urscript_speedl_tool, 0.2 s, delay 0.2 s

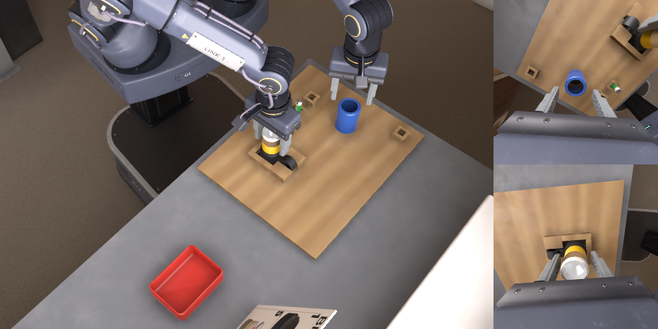R 34 1026 719, 0 100 0, -75 0 66, 58. L 206 977 801, 0 100 0, -98 0 21, 64. Base. Camera 1844, -2 84 54, 100 2 0

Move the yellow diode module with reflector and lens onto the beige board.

speedl(in_tool([-0.002, -0.002, -0.001, 0.00, 0.00, 0.00]), a=5) # right
rq_move(176) # right
speedl(in_tool([0.000, 0.000, 0.000, 0.00, 0.00, 0.00]), a=5) # left
rq_move(107) # left
set_base([0.000, 0.000, 0.00])
